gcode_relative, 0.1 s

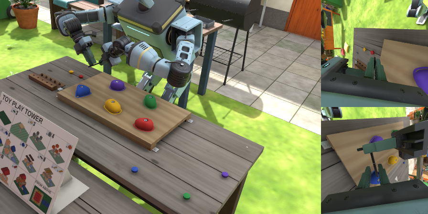R 485 -13 947, -1 70 -71, 0 71 70, 22. L 428 -5 936, 0 -71 -71, 0 71 -71, 5. Base. Camera 1433 1190 1684, -66 -51 -54, -66 75 9

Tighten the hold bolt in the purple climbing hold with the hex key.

T1 G91 G1 X-5.3 Y-23.9 Z6.6 A-2.4 B-0.2 C0.0 S21.9
T2 G91 G1 X0.5 Y6.4 Z2.0 A2.1 B0.0 C0.3 S0.5
